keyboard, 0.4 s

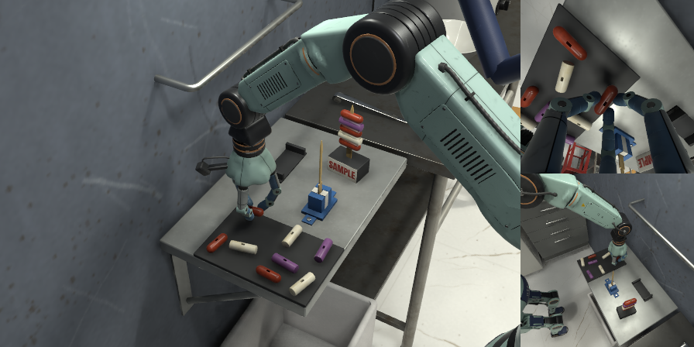R -45 856 896, 1 100 -1, 38 0 93, 19, tips 0 -19 147, 14 10 145, -13 10 145. Base. Camera 1718, -2 65 76, 100 4 0

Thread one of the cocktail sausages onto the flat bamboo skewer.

> d41 r74 s2 k1 q23 x14
